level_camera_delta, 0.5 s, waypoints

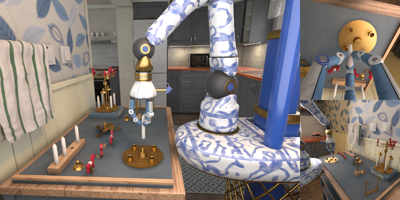R -27 235 610, -2 100 0, -41 -1 -91, 7, tips 0 -12 146, 10 6 147, -10 5 146. Camera 1191, 0 25 97, 100 1 0

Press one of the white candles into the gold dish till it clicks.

R540526498500500499493t500512494i485490489m516491490
